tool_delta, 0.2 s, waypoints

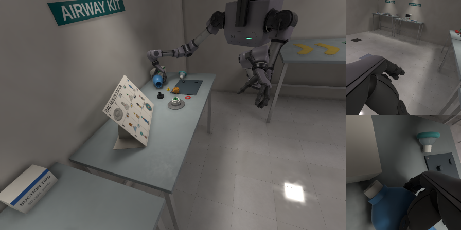R -205 606 1365, -35 88 -30, 90 41 15, 96, tips 15 -20 120, 25 96 126, 5 96 125, -15 94 122, -37 88 109. L 294 411 621, -62 74 -25, -38 0 93, 96, tips 15 12 123, 26 -105 124, 5 -106 125, -16 -106 122, -40 -102 103. Base. Camera 654, -7 60 80, 99 12 0

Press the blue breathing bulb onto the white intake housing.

R500500500500500500463t500534507i498477500m500488499r500497500l499503499 L500500500 B500500500
